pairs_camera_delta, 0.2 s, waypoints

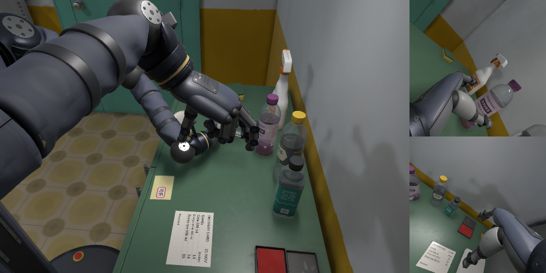R 19 4 482, 2 76 64, 99 6 -10, 96, tips 15 -12 123, 23 106 124, 6 106 125, -10 40 66, -21 39 60. L 132 -38 865, 100 0 -3, -2 68 -73, 93, tips 15 8 124, 21 -98 127, 4 -102 125, -13 -102 122, -28 -101 104. Camera 1506, -2 -76 -65

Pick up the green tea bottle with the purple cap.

R: thumb thumb_x=+0 thumb_y=+0 thumb_z=+0 index index_x=-1 index_y=+0 index_z=+0 middle middle_x=-1 middle_y=+0 middle_z=+0 ring ring_x=+0 ring_y=+0 ring_z=+0 little little_x=+1 little_y=-1 little_z=+0 | L: position x=+2 y=+0 z=+0 rotation rx=+0.1 ry=+0.0 rz=+0.1 grip=+1 thumb thumb_x=+0 thumb_y=-1 thumb_z=+0 index index_x=+0 index_y=-5 index_z=-1 middle middle_x=+0 middle_y=+1 middle_z=+0 ring ring_x=+0 ring_y=+1 ring_z=+0 little little_x=+0 little_y=+0 little_z=+0
